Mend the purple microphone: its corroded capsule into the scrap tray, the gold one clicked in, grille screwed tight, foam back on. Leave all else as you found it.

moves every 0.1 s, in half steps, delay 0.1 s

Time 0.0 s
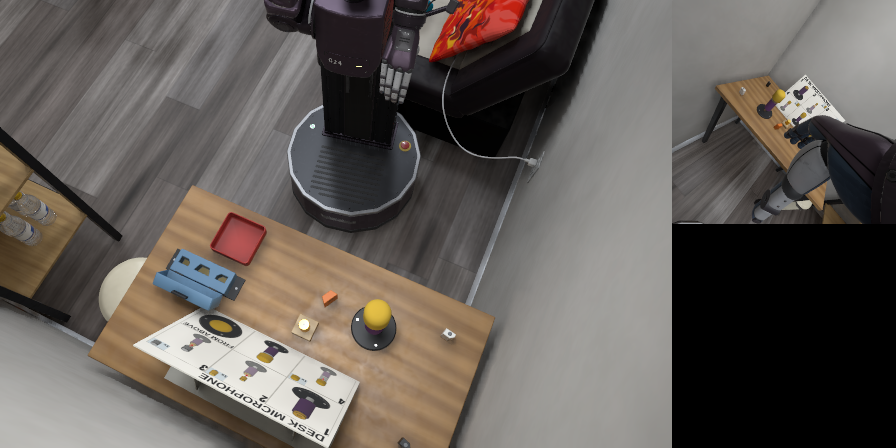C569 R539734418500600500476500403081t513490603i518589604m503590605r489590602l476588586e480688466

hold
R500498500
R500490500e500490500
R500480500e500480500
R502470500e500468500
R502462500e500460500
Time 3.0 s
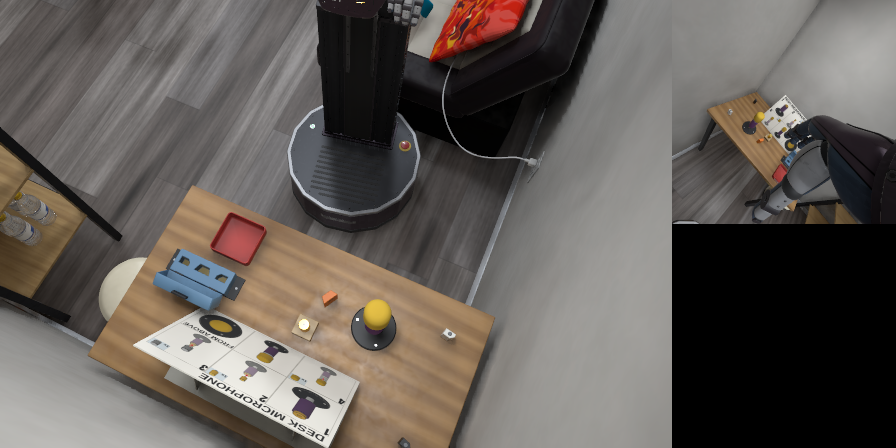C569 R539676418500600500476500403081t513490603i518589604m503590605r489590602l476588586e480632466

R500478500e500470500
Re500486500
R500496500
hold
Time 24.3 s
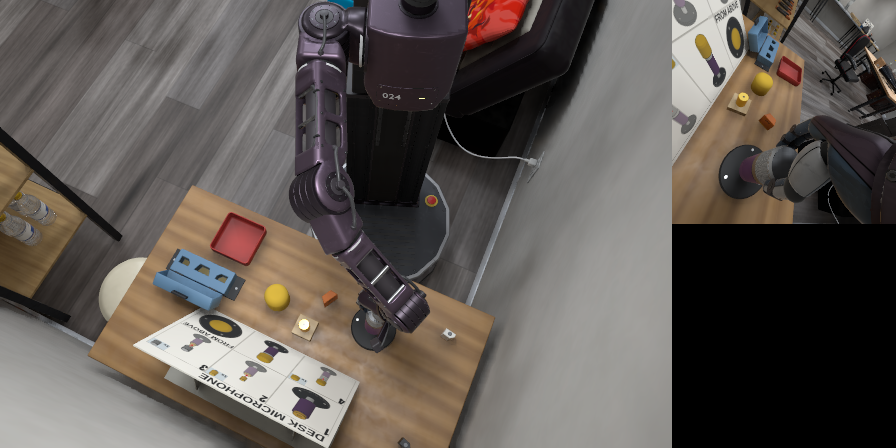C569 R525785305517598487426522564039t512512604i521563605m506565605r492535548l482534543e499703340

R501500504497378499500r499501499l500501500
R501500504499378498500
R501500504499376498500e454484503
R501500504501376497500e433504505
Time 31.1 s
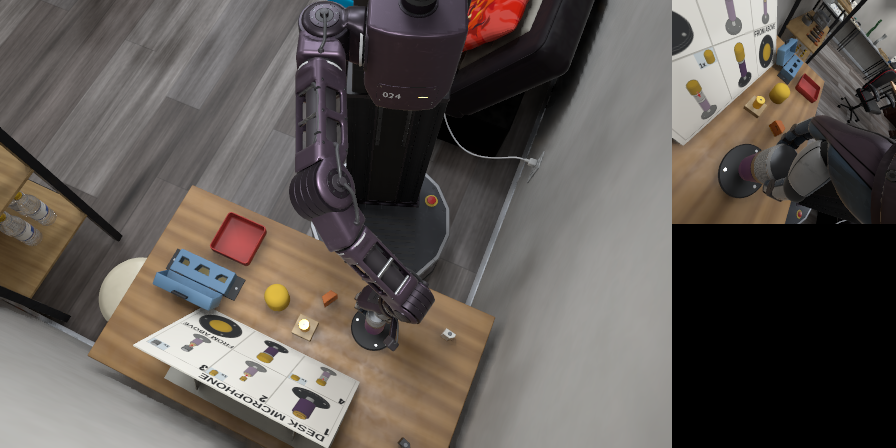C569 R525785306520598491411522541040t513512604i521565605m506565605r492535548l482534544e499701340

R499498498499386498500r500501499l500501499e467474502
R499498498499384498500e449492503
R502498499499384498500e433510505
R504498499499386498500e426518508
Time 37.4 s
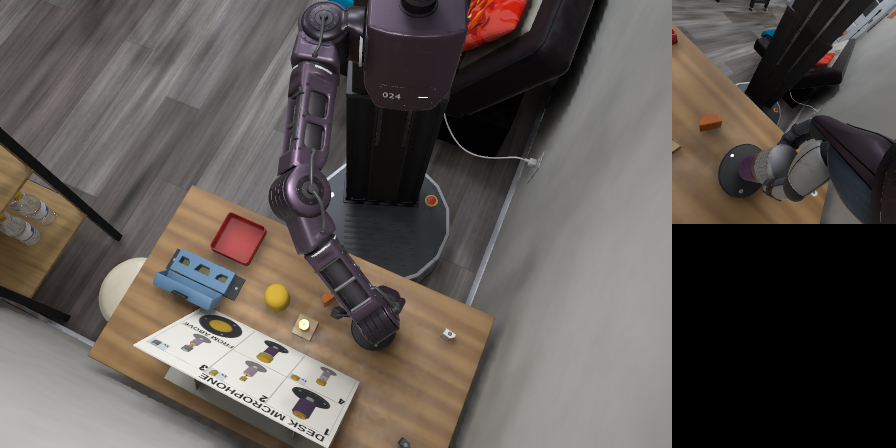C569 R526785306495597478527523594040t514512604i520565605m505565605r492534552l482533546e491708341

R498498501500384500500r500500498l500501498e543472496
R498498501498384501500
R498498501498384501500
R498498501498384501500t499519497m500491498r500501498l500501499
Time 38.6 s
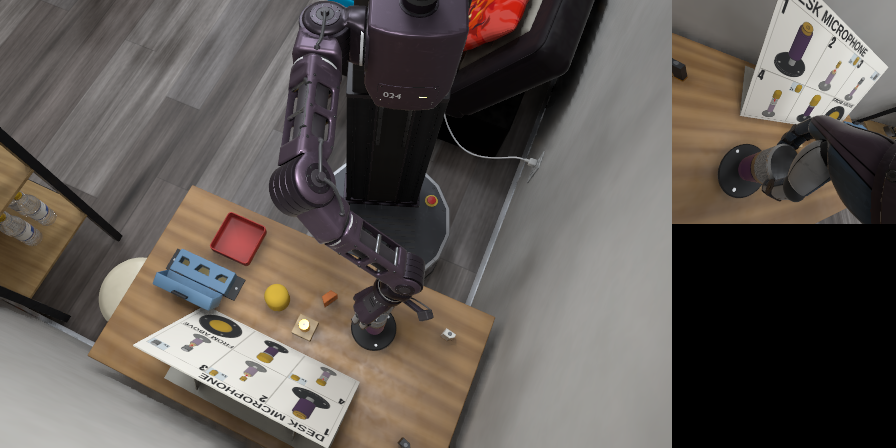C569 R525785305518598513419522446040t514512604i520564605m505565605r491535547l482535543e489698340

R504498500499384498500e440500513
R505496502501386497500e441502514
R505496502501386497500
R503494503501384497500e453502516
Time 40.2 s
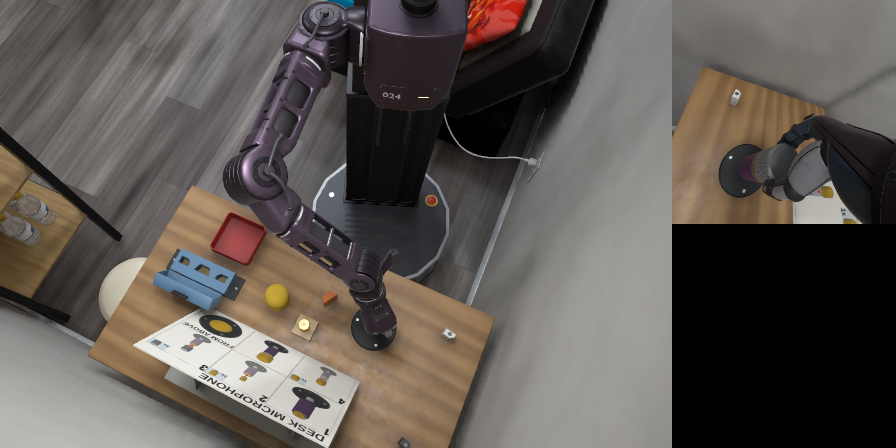C569 R526785305488597519550522417042t513512605i521566606m506566606r491536547l482535543e471699345

R500498500502534499500t499495500i500505500m500505500r500500501l500500501
R501498502502558499500r500499503l500499503
R501500502500588500500t499498500m500502500r500499506
R501498502500608500500t499500500l501498505
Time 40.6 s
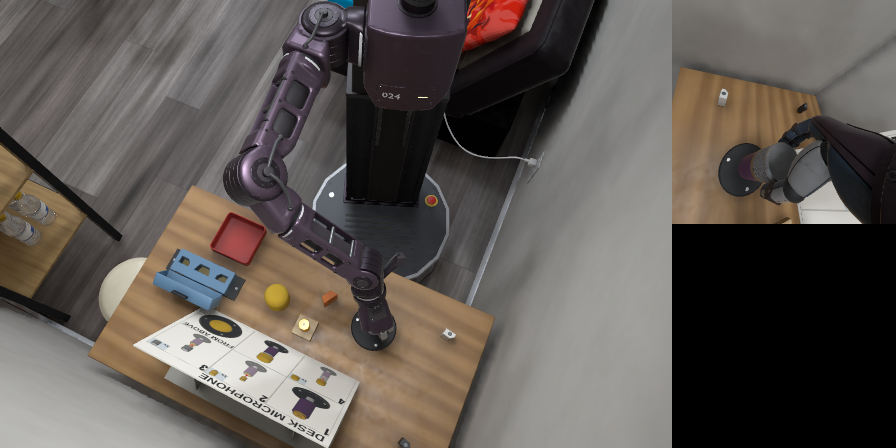C569 R525785305492597522531523408051t513507605i521571606m506571606r492535548l482535544e472700345

R499500503500618500500
R497500503498620501500t500501500i499500500r500500502
R498500505499620503500r500500502e554504485
R500500504501622502500l500500501e567486485
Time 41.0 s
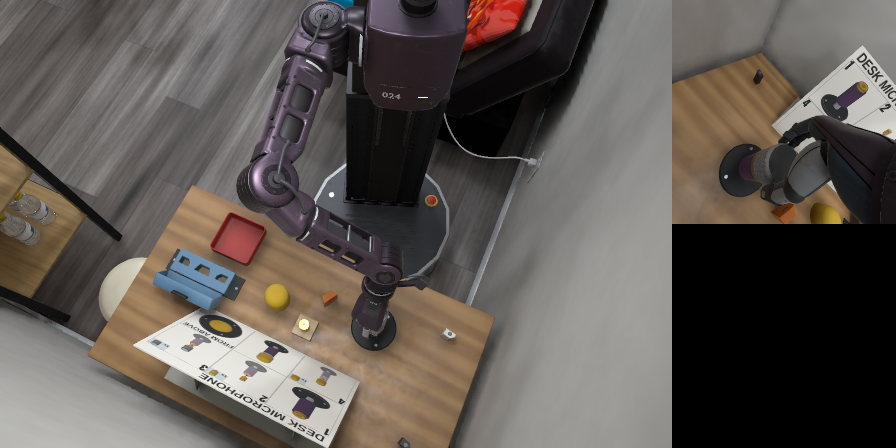C569 R525785305510597520457523413052t512507605i520571606m506572606r492534553l482533549e477704343

R500498506501620502500r500500502e573478484
R500500506501622502500r500500501e568484488
R500500506501620502500e560488494
R502496506500620500500e550498496
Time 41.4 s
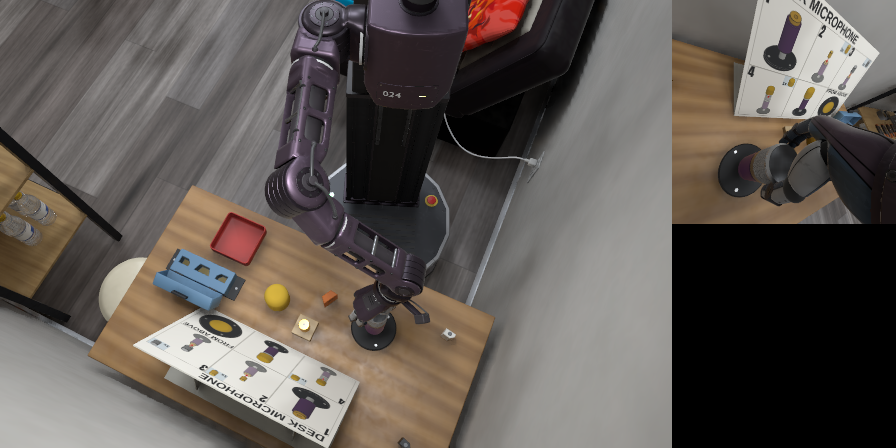C569 R525785306522597506406523475052t513507605i520571606m506572606r492534555l482533550e490701340

R504496505500620500500
R503500507500622500500e522518500
R502498506501620502500e518512502
R504498505501620502500
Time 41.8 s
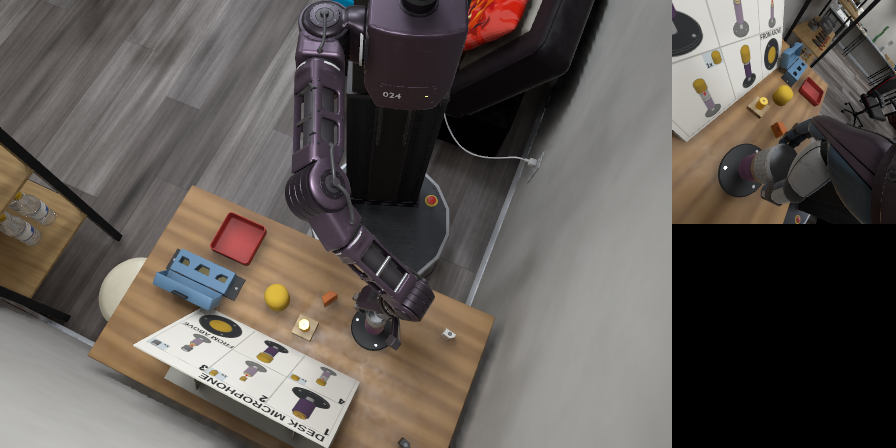C569 R525785306519597488419523554052t513507605i520571606m506572606r492534555l482533550e498703340

R507500506500620500500
R506500504500620500500
R505500502500618500500
R504500500500618500500
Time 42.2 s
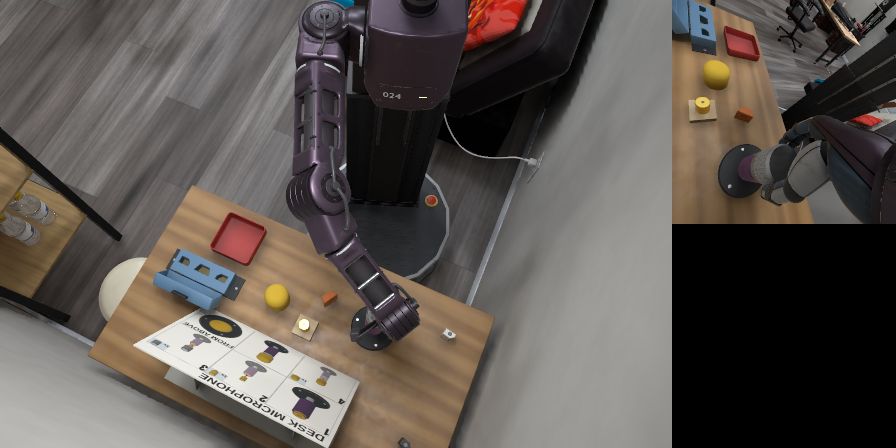C569 R526785306503597478487522597052t513507605i520571606m506572606r492534555l482533550e497706340

R506498500500620500500
R506498500500622500500e435502508
R504498499500620500500
R504498499500612500500e439488513
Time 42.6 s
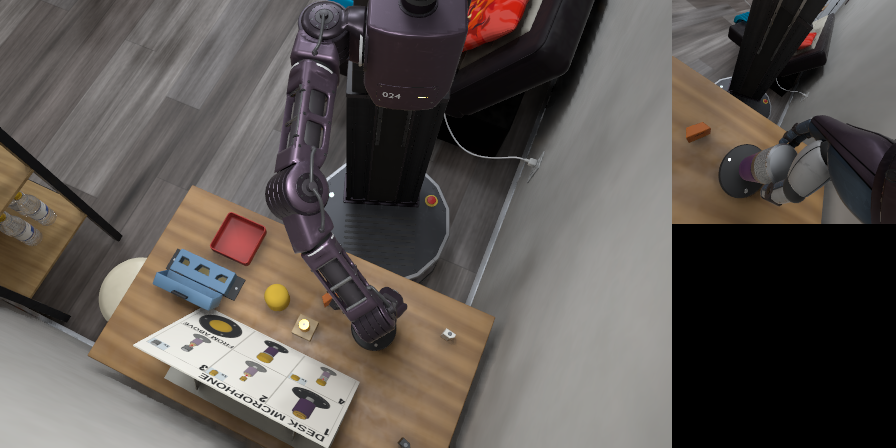C569 R526785306485597483563522574052t513507605i520571606m506572606r492534555l482533550e487706341

R504498500499572498500
hold
R503500503500504500500
hold
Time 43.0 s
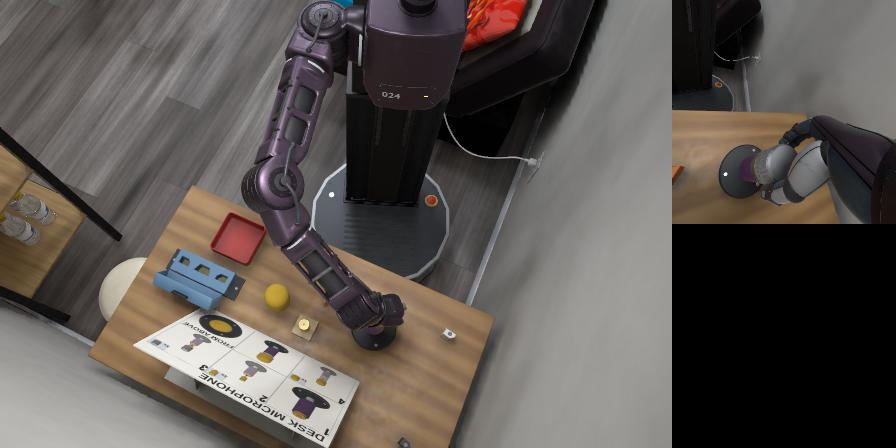C569 R526785306479598493592522531052t513507605i520571606m506572606r492534555l482533550e478704343

hold
R501498502t500505500i500491500m500495500
R501498502498498501500
Ri500496500m500495500
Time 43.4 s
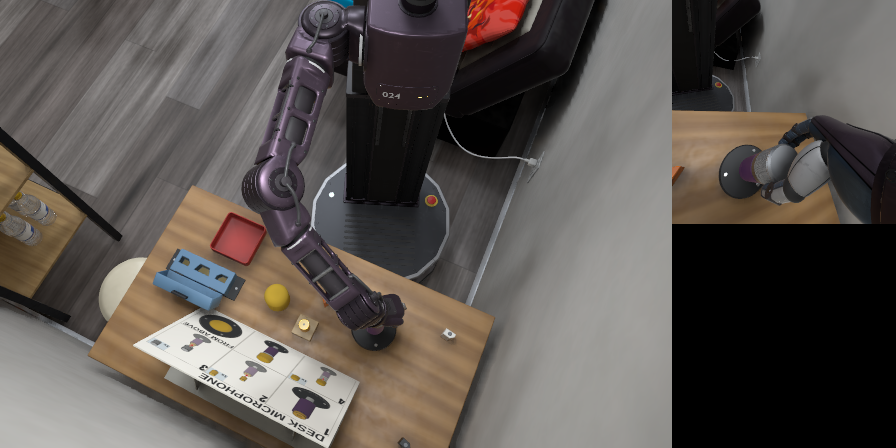C569 R526785306479598493592522531047t513509605i520567606m506569606r492534555l482533550e478704343

R501500502498496501500t500499500m500495500
R501500502500486500500t500504499i500497499m500498499
R501498502500472500500t500511499i500492499m500495499r500500498l500500499
R500498504500444500500t501518497i499489498m500492497l501500498
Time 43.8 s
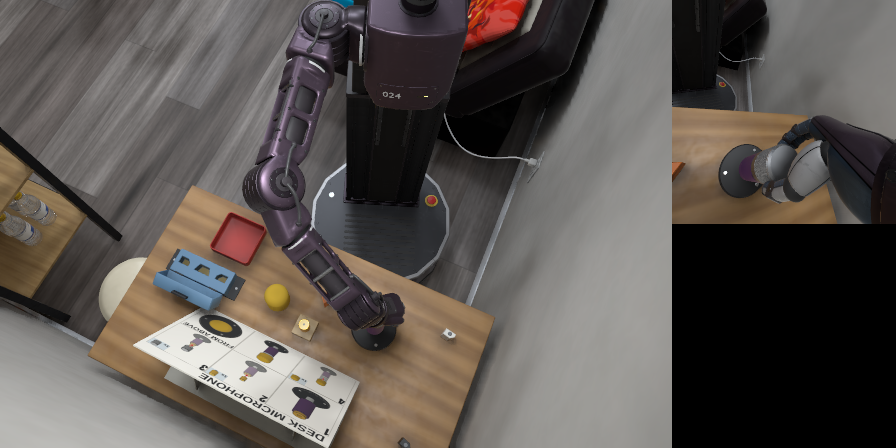C569 R526785306480597491590522538043t513511604i520566605m505567605r492534555l482533550e479705343

R500498504500418500500m500491498r500500497
R500498504501398502500t501518497i499488498m500490497l501500498
R500498504499388503500r500500498l500500498
R498498505498386501500m500490498r500500498l500500498
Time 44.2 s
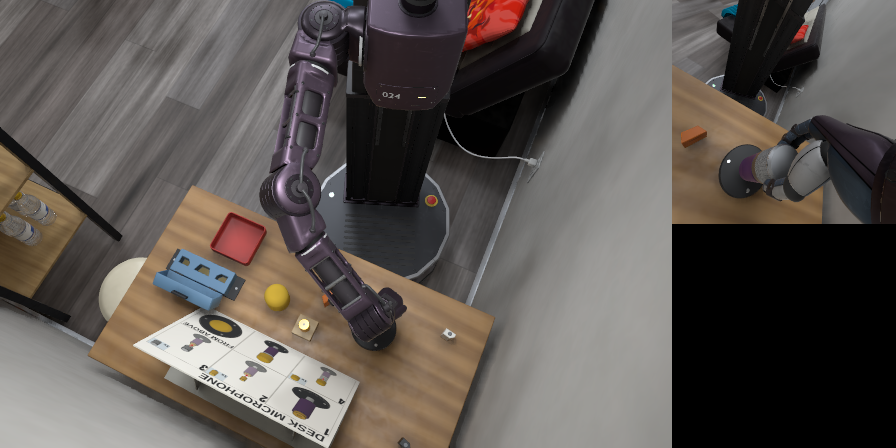C569 R526785306488598481554522581040t513513604i520565605m505566605r492534552l483533547e485708342

R497498503500384500500t500518497r500500498l500500498e552494495
R497498503500384500500t500515498i499491499m500492499r500500498e553476492
R498498501498384501500t500514498i499492499m500494499r500500498l500501498
R498498501498386501500r500500498e526474496
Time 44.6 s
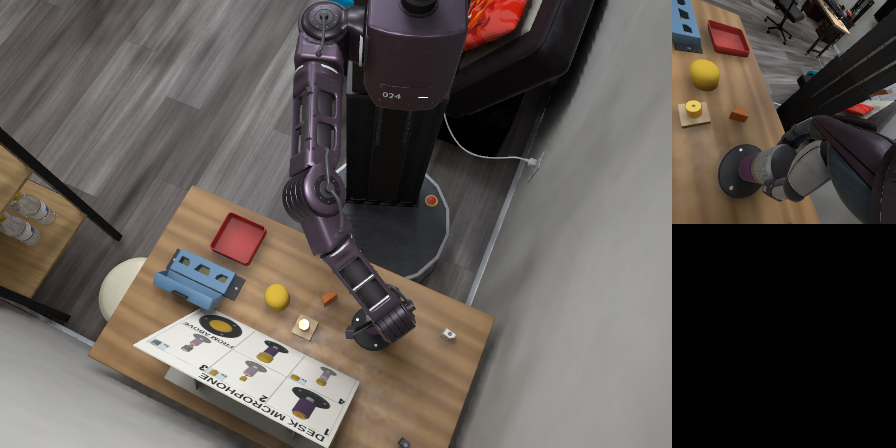C569 R525785306506597478478522595040t513512605i520564605m506565605r492533550l482533545e496707340

R497498499498384501500r500501498
R497498499500384500500t500516497m500493498l500501499
R499498498500384500500t500518497i499490498m500492498
R499498498500386500500t500519496r500501499l500501499e491466499
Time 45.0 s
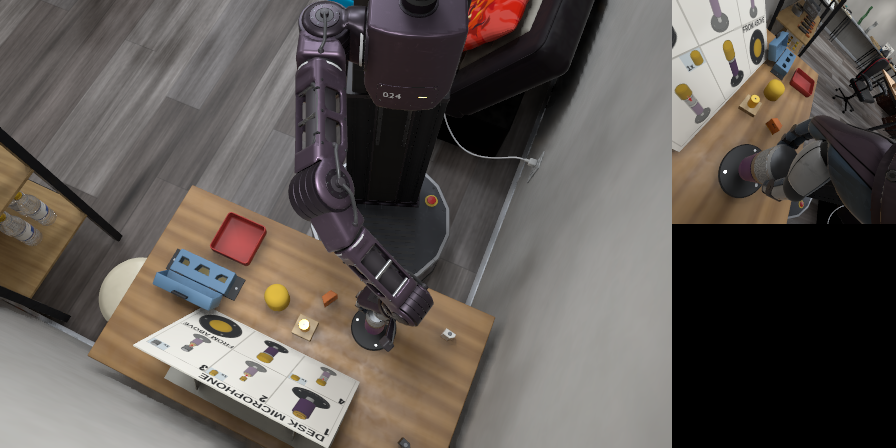C569 R525785306520597490416522549040t514511604i520564605m506565605r492534548l482534544e499702340

R499498498499386498500
R502498499499386498500t499519497e467476502
R502498499499386498500e448498503
R502498499499384498500r499501499e428518507
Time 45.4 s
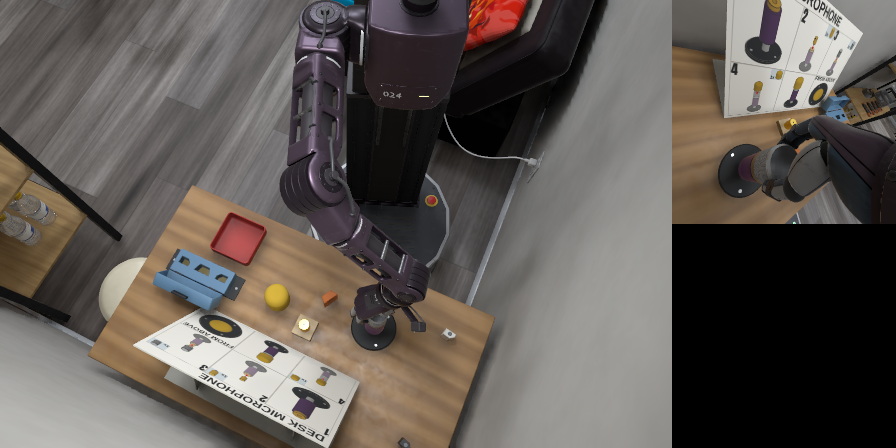C569 R525785305521597507406522474040t514512604i520564605m506565605r492535547l482535543e496696340

R504498499499384498500e425522510
R504498500499384498500
R505498502499386498500e442500512
R505496502501386497500e441502514
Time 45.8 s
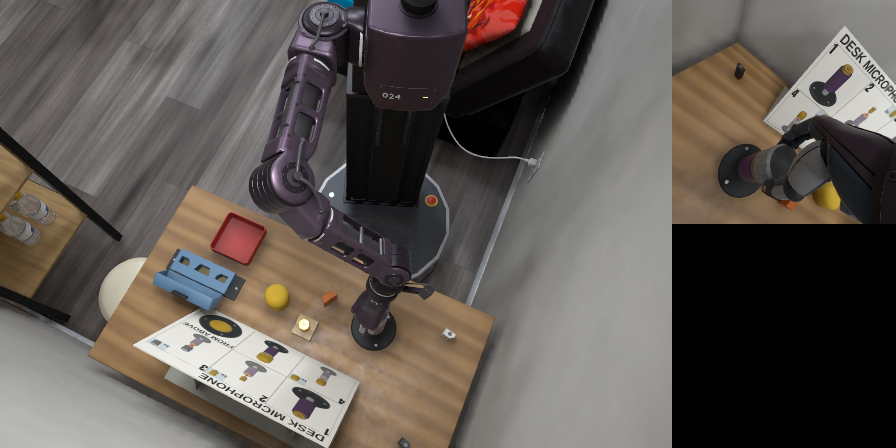C569 R525785305509597520455522413040t514512605i520564605m506565605r491536547l482535543e483698342

R505496502501386497500
R505494502501384497500e456506515
R506494504499394498500
R503496503499432498500
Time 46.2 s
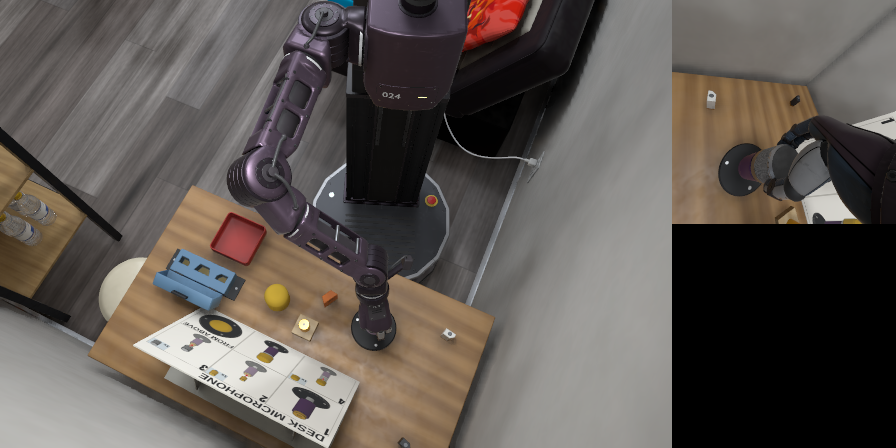C569 R526784305491597522531523408040t512513604i520565605m506566605r491536547l482535543e473698344

R503496501499472498500
hold
Rt501512498i499492499m500493498
hold
R501488502
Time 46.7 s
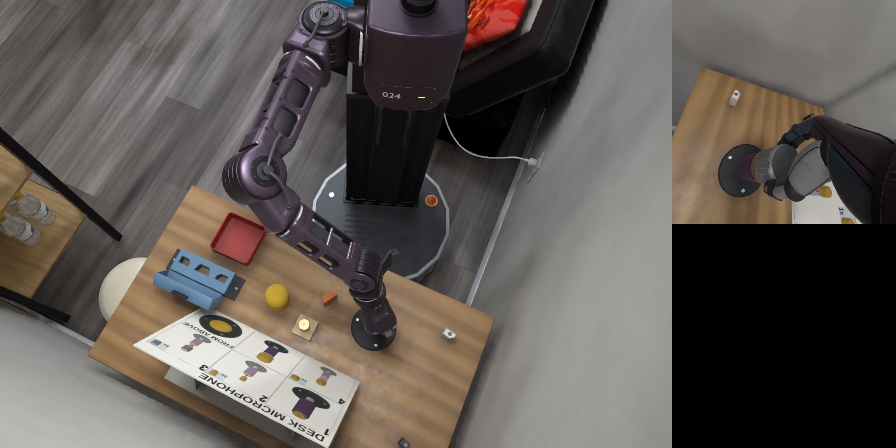C569 R526784305488597519550522417040t512513604i520565605m506566605r491536547l482535543e471698345

R501466504
R501440504
R503424501
R495428509502502499500t501514498
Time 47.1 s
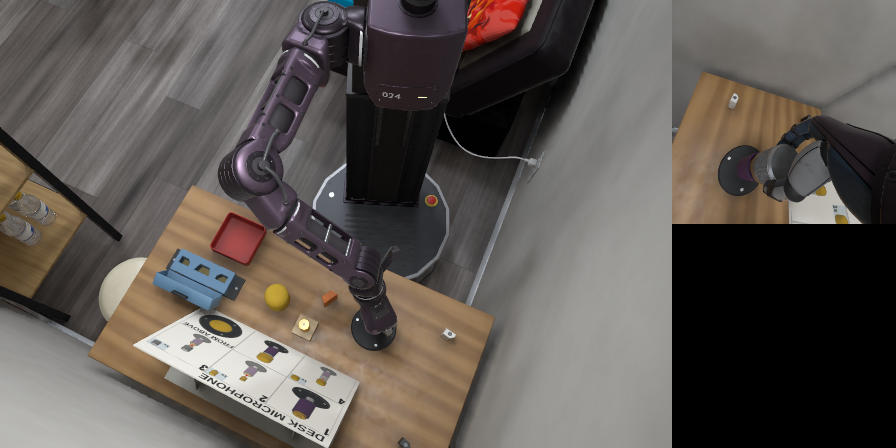C569 R526778305488597519550522416040t512512604i520564605m506566605r491536547l482535543e470694346

R480450521t502516498i498491499m499492499
R455472539500504500500t502518497i498490498m499491498
R431488559498506501500t502519497
R415496574497508499500e399512565
